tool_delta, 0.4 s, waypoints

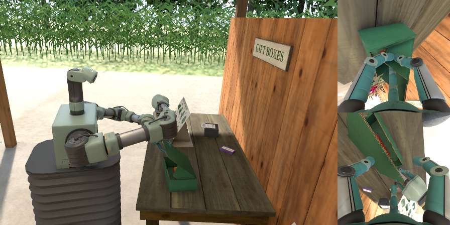R 8 668 1268, 14 99 2, -63 7 78, 94, tips 0 -55 146, 48 28 147, -48 28 146. L 48 785 1350, 63 71 -32, 66 -25 71, 4, tips 0 8 146, 9 -3 146, -10 -9 148. Base. Camera 904, 2 36 93, 100 -5 0

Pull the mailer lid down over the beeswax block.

R502500501500500500501t500500500i500500500m500500500 L517494461501499501539t500521500i522485499m483492499 B500500500
